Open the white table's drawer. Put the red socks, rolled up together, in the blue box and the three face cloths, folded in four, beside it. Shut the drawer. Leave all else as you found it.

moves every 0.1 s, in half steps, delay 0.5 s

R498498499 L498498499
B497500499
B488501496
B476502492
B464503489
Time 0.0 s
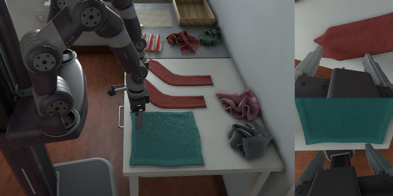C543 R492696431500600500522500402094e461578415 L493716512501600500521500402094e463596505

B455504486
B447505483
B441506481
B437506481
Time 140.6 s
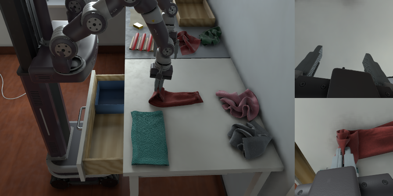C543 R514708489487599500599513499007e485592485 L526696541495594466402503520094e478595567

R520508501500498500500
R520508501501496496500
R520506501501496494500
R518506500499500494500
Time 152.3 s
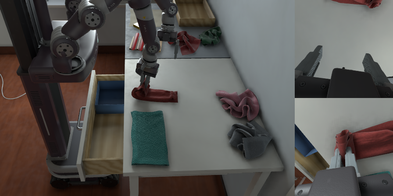C543 R498710500484599504595517473011e481589492 L526696541495594466402503520094e478595567

R522508493
R515506496500500500500
hold
hold
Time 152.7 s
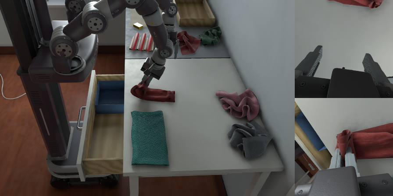C543 R501708499460591512587542473011e488597487 L526696541495594466402503520094e478595567

R498498500
hold
R500498500
R504500499
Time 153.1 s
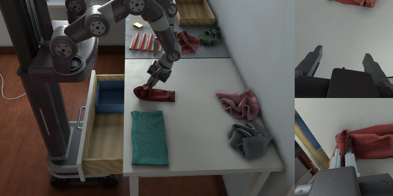C543 R505710498459591512587542473011e490600486 L526696541495594466402503520094e478595567

R509500498
R514500495
R518504494
R520506493500500498500
R518508494499500496500
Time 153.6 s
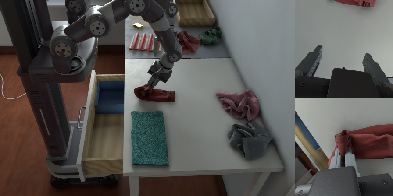C543 R506710497460591512587542473011e490600486 L526696541495594466402503520094e478595567

R512506495499500496500
R507504498499500496500
hold
hold
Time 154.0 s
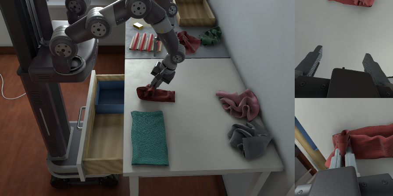C543 R510711496459591512587542473011e492602485 L526696541495594466402503520094e478595567

hold
hold
hold
hold
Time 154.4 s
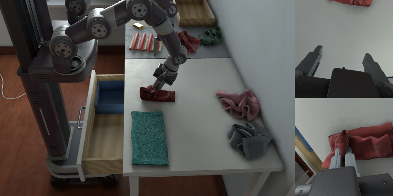C543 R512713495462592511588539473011e493604485 L526696541495594466402503520094e478595567

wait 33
R500498500500500500510
R502500499
R507502498500500498519
R511502497
R515504496499500496516
R518504494
R518504494499502496500
R518502494497502495500
